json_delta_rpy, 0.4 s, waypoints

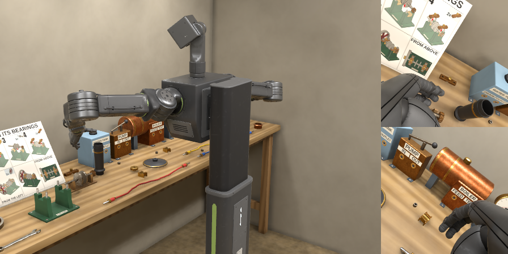R 341 -402 168, 5 12 -99, 100 -1 5, 45, tips 13 10 104, 20 68 105, 5 69 105, -9 34 56, -18 33 50. L 471 219 243, 6 -90 -43, -77 -31 55, 81, tips 13 10 103, 18 -89 104, 3 -90 105, -11 -90 102, -24 -88 86. Base. Camera -976 1504 838, 55 -78 -28, -82 -58 1

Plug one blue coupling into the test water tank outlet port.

{"right": {"position": {"x": -41.9, "y": -60.9, "z": -80.1}, "rotation": {"roll": 0.8, "pitch": -0.2, "yaw": -0.2}, "thumb": {"thumb_x": 0.1, "thumb_y": -0.3, "thumb_z": 0.0}, "index": {"index_x": 0.0, "index_y": -0.3, "index_z": -0.1}, "middle": {"middle_x": 0.0, "middle_y": 0.0, "middle_z": -0.4}, "ring": {"ring_x": 0.0, "ring_y": -0.4, "ring_z": -0.8}, "little": {"little_x": 0.2, "little_y": 0.0, "little_z": 0.1}}, "left": {"position": {"x": 0.1, "y": 0.3, "z": -0.2}, "rotation": {"roll": 0.1, "pitch": 0.0, "yaw": 0.0}}, "base": {"forward": 0.1, "left": -0.2, "turn_left": 0.0}}
